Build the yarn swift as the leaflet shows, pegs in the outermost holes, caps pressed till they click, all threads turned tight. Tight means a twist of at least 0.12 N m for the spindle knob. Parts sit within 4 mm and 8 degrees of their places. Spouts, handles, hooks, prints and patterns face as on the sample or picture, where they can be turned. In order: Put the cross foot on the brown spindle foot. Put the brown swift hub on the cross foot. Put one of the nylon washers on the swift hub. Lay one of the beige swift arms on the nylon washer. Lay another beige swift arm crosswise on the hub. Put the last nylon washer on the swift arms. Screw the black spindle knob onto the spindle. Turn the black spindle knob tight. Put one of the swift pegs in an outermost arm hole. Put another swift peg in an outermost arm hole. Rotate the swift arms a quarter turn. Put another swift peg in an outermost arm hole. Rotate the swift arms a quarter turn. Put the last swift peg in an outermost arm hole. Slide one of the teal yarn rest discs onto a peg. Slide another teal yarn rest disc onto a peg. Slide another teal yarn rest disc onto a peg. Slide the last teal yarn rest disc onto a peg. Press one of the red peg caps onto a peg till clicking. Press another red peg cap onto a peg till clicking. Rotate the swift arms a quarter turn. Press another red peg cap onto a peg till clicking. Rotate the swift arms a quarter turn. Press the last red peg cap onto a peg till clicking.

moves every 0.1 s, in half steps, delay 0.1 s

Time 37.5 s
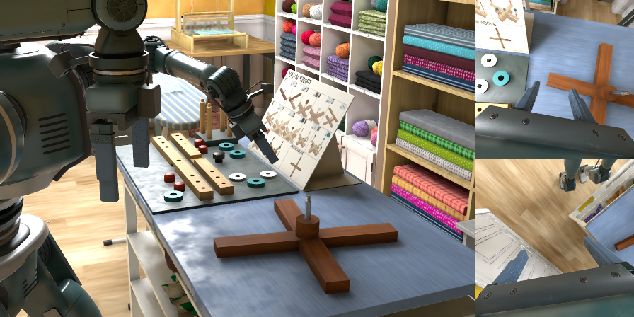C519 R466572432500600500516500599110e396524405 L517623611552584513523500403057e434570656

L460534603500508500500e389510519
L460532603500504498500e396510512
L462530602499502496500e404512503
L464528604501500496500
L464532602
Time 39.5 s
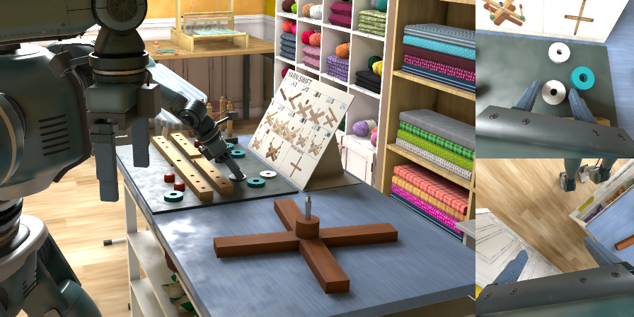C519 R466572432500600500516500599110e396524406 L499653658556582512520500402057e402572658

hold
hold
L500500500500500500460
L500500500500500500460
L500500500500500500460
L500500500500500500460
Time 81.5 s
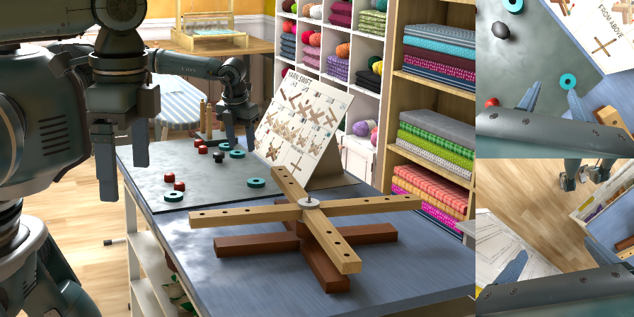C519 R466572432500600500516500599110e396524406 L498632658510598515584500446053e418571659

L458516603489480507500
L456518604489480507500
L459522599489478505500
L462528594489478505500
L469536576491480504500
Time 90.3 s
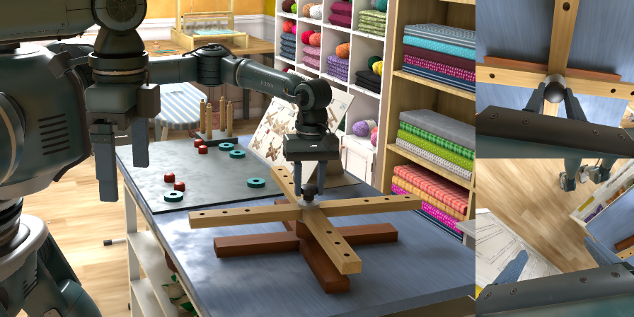C519 R466572432500600500516500599110e396523406 L538628562500600501400500497037e483568613

L500504500498608500500e500498500
L500504500498608500500
L500504500498608500500
L500504500498610500500
L500504500498608500500
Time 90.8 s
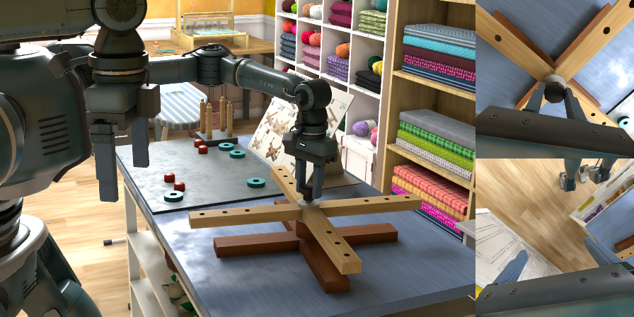C519 R466572432500600500516500599110e396524406 L538628562501600501451500587037e483568613

L500504500498608500500
L500504500498608500500
L500504500498608500500
L500504500498602500500
L500504500498564500500e501496498
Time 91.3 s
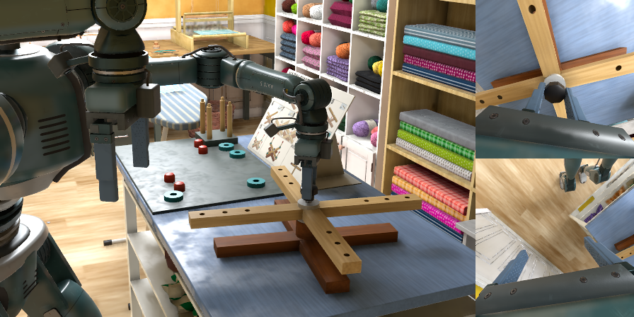C519 R466572432500600500516500599110e396524406 L538628562501600500544500590037e483569613

L500504500498524500500
hold
hold
L500504500498502500510
L500504500498502500509
hold
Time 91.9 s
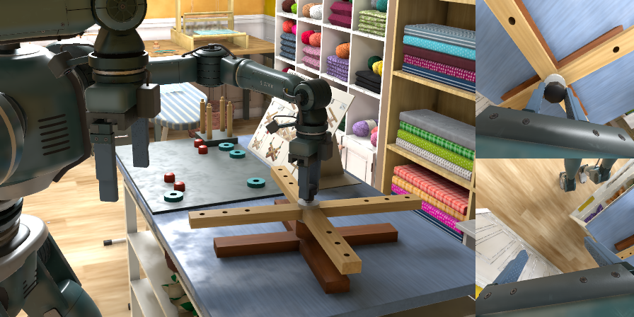C519 R466572432500600500516500599110e396524406 L538628562501600500554500584043e483569613

hold
L500498500500474500500
L500500500500430502500
L500500500500400502500
L500500500500390500500
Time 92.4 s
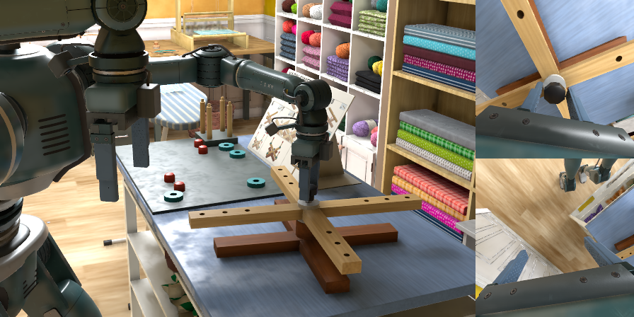C519 R466572432500600500516500599110e396524406 L538628562500600500533500594046e483569613

L500498500500388500500
L500500500500388500500
L500500500500388502500
L500500500500388502500
L500500500500388500500e501490498
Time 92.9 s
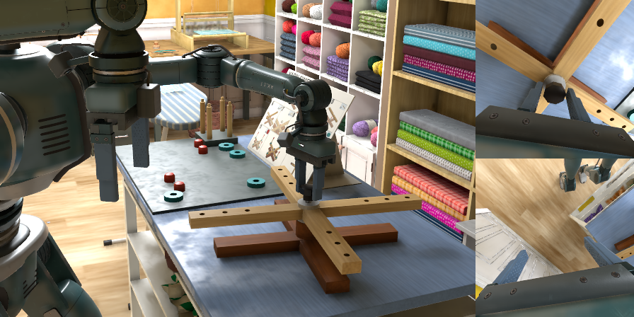C519 R466572432500600500516500599110e396524406 L538628562500600500437500577046e483569613

L500500500500388500500
L500498500500388500500
L500500500500388502500
L500500500500386502500
L500500500500388500500
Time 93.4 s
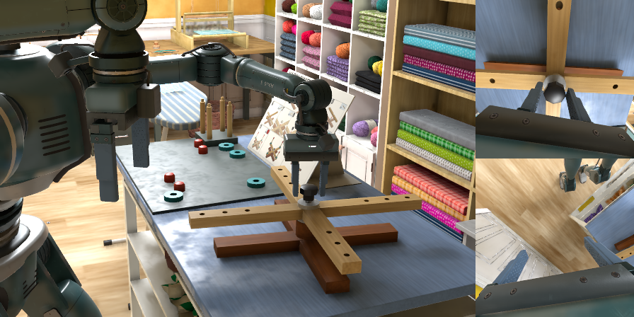C519 R466572432500600500516500599110e396524406 L538628562500600500403500475046e483568613

L500500500502388500500
L500500500500388500500
L500500500500388500500
L500500500500388502500
L500500500500388502500
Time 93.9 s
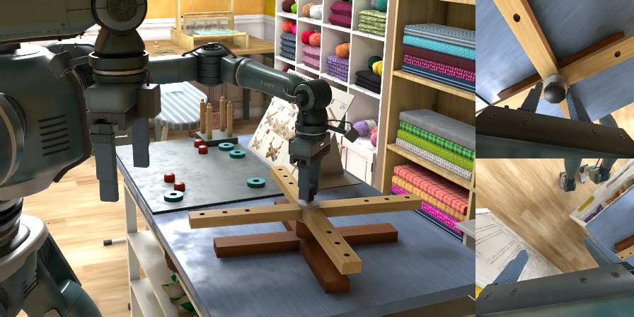C519 R466572432500600500516500599110e396524406 L538628562500600500471500404046e483568613

L500500500500388500500e500492500
L500500500500388500500
L500498500500388502500
L500498500500388502500
L500498500502388500500
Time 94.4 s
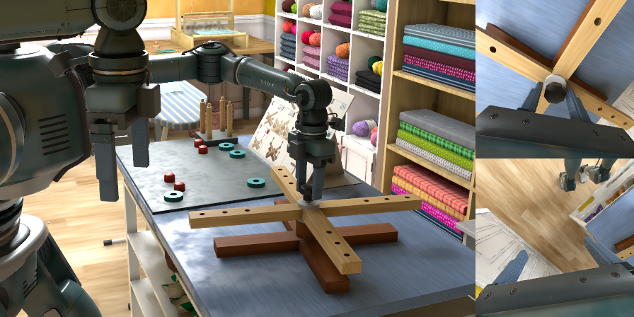C519 R466572432500600500516500599110e396524406 L538628562499600500568500427046e483567613

L500500500502388500500
L500500500500388500500
L500500500500388502500
L500500500500388502500e500490498
L500500500500412500500
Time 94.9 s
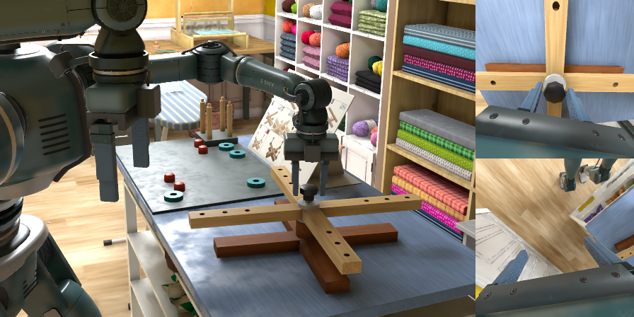C519 R466572432500600500516500599110e396524406 L538628562500600500599500510046e483566613

L500500498500456500500
L500500500
hold
hold
L500500500500500500460
L500500500500500500460
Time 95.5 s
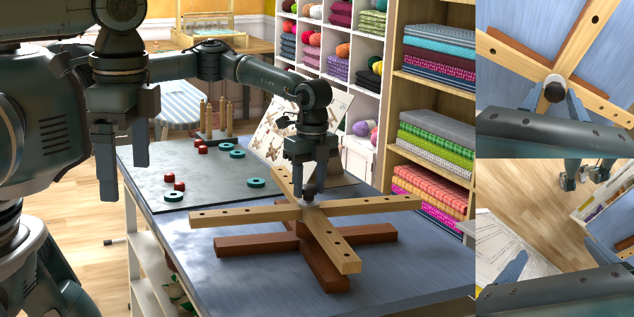C519 R466572432500600500516500599110e396524406 L538628562500600500588500548046e483565613

L500500500500500500460
L500500500500500500490
L500500500500526500490
L500500500500570500490
L500500500500600498500
